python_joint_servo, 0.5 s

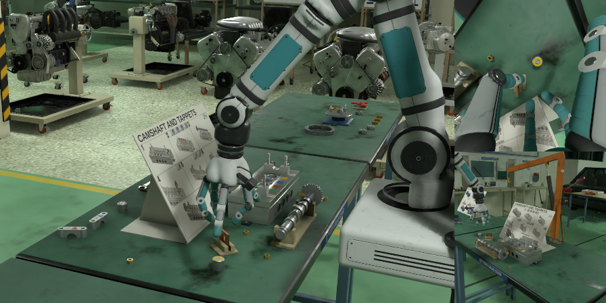R joints -6 11 130 -3 34 10, 469 36 120, 8 -2 -100, 100 -3 8, 42, tips 0 -29 146, 113 -37 129, 17 23 147, -17 23 146, -112 -36 130. Torso joints 658. Base. Camera -51 1278 674, 37 -89 -29, -92 -39 3
arm.servo_j([-0.103, 0.197, 2.275, -0.052, 0.588, 0.176])
arm.gripper.move(0.042)
arm.move_thumb(0.000, -0.029, 0.146)
arm.move_index(0.113, -0.037, 0.129)
arm.move_middle(0.017, 0.023, 0.147)
arm.move_ring(-0.017, 0.023, 0.146)
arm.move_little(-0.112, -0.036, 0.130)
torso.move(0.658)
base.move(0.000, 0.000, 0.000)

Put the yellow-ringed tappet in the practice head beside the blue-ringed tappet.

arm.servo_j([-0.162, 0.343, 2.221, 0.002, 0.572, 0.165])
arm.move_little(-0.113, -0.036, 0.129)
